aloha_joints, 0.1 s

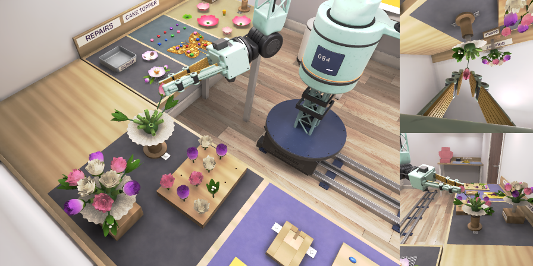R joints 11 47 131 11 -80 18, 897 -234 221, 92 -37 -14, 40 86 31, 22. Torso joints 150. Camera 1332 248 778, -49 -41 -77, -64 77 -1
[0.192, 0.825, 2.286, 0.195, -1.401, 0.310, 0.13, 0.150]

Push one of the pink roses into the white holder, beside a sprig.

[0.192, 0.843, 2.268, 0.192, -1.402, 0.311, 0.10, 0.150]
